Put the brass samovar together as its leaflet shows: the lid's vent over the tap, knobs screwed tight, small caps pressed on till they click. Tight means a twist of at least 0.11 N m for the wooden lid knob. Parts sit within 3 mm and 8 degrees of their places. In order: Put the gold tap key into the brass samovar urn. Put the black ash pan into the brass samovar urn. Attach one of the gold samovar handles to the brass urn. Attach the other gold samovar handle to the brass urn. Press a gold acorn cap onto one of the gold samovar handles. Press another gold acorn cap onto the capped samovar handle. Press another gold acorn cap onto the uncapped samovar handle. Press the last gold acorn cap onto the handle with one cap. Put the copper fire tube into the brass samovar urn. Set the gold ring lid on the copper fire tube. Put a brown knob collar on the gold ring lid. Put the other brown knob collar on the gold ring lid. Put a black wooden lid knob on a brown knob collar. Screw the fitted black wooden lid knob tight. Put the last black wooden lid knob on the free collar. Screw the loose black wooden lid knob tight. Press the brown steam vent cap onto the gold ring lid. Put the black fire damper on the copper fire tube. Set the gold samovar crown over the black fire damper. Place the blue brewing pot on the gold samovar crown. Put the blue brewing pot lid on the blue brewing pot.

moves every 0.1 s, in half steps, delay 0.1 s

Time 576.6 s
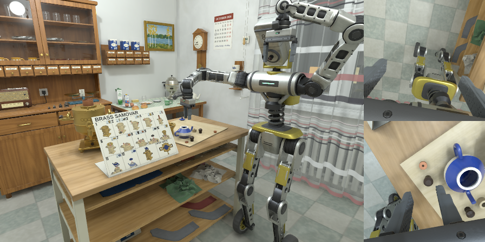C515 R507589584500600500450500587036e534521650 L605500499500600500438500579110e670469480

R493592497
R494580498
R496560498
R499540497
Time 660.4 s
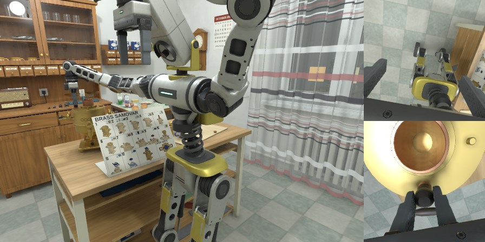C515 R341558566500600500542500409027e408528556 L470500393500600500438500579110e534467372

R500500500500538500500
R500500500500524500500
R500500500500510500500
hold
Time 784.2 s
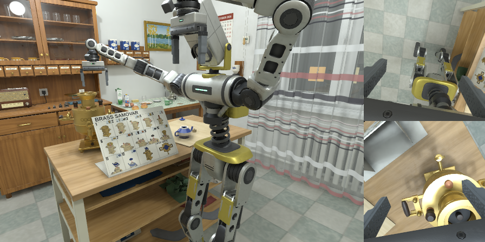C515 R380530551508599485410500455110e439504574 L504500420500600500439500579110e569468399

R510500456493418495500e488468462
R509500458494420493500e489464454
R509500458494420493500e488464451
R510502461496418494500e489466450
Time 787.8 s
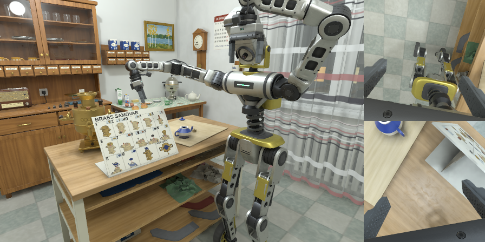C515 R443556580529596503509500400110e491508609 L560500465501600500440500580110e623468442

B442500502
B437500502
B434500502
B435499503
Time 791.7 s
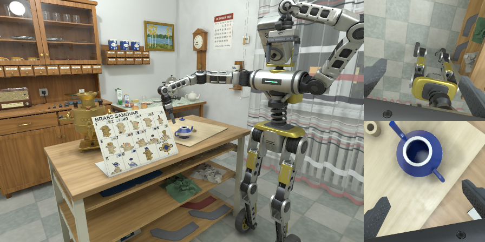C515 R484596606529596504515500401110e531525633 L609500501500600500439500579110e673468479

R529512504
R548520510
R561526511500498500500
R568530510
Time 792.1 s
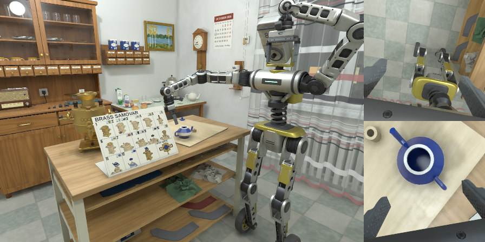C515 R490599607529596504515500401110e533524640 L609500501500600500439500579110e673468479

R564532508e521498542
R543540508e508506521
R518548503e498516504
R504552502e498524490
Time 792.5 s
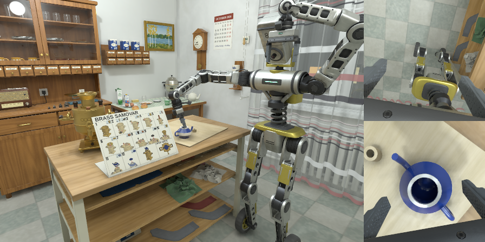C515 R502606609528596504516500401110e537525649 L609500501500600500439500579110e673468479

R500552500
R500544500
R500532500
R500518500
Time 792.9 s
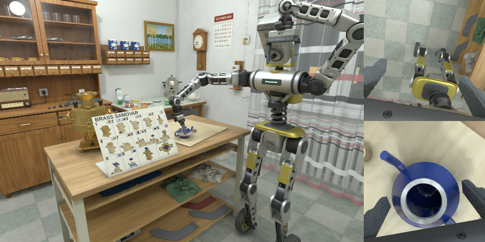C515 R503616609529596505516500401110e536529646 L609500501500600500439500579110e673468480

hold
hold
R498500499500500500460
R498500499500500500460
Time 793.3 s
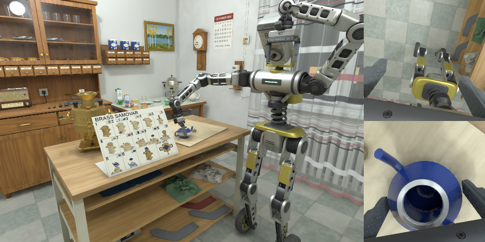C515 R503619609529596504516500401110e536530646 L609500501500600500439500579110e673468480

R500500500500500500460
R500500500500500500490
R500500500500500500490
R500500500500500500490
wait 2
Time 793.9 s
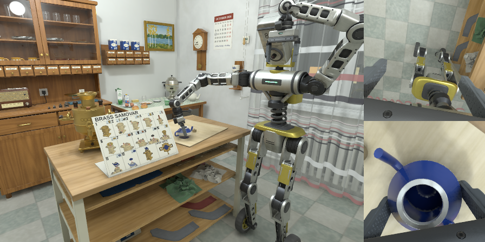C515 R502619609529596504516500401100e536530646 L609500501500600500439500579110e673468480

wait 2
R500484500
R500462500
R498434499
R497418501500504500500
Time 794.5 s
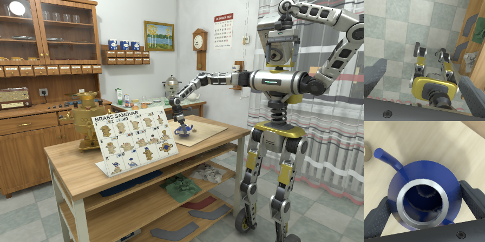C515 R502614609529596504515500401100e536529647 L609500501500600500439500579110e673468480

R495420502500530500500
R495430502501556498500
R493438501501572498500
R490440502500576500500e523486532
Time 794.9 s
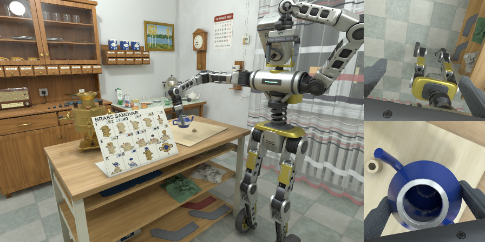C515 R501596610529596495481500402100e541525655 L609500501500600500439500579110e673468480

R487440501500578500500
R483442499500578500500
R477442497500578500500
R472442494500578500500
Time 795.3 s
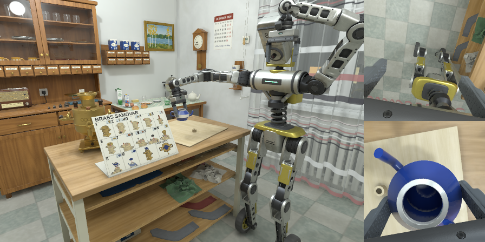C515 R498586610522596482436500423100e544524660 L609500501500600500439500579110e673468479

R469442491500578500500
R467442490500578500500
R466440492500578500500
R466442494500580500500
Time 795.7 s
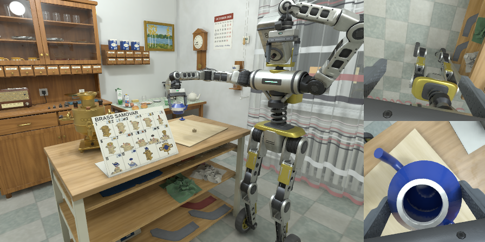C515 R491574608508596473404500470100e547523663 L609500501500600500439500579110e673468479

R469442495498580499500
R474442500498578499500
R481440505500578500500
R483440508500578500500
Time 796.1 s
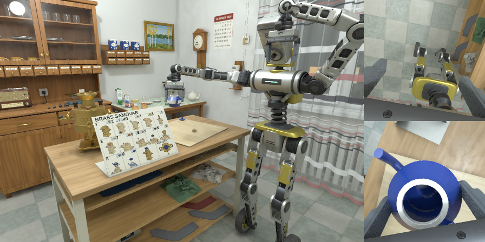C515 R485561608492596472404500528100e548522663 L609500501500600500439500579110e673468479

R488440512500578500500e504486502
R492442518500578500500e503482499
R499442523500578500500
R504442526498578499500
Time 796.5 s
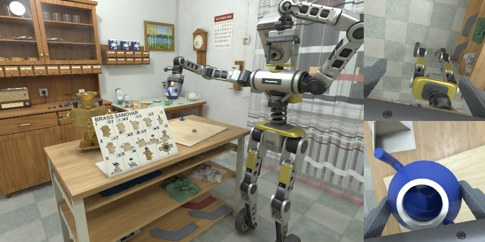C515 R483549611478596481434499575100e548520664 L609500501500600500439500579110e673468479

R506442527498578499500
R509442530500578500500
R513446530500572500500
R516454529500562500500
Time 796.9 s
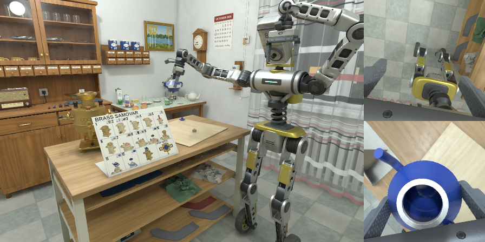C515 R485536618471596498492500600100e548517663 L609500501500600500439500579110e673468479

R511464520500548500500
R502476512500532500500
R498488504500516500500
hold
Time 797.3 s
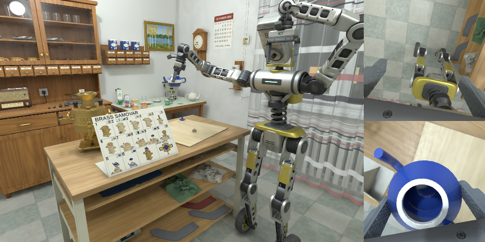C515 R486531621471596505517500599100e547515661 L609500501500600500439500579110e673468479

R500498500
hold
B501500500
B507500500
B518500499
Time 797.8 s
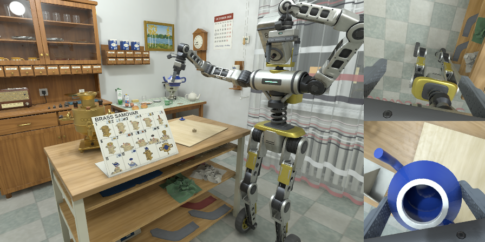C515 R486530621471596505517500598100e547514661 L609500501500600500439500579110e673468479

B531500498
B543500497
B552500496
B559500496
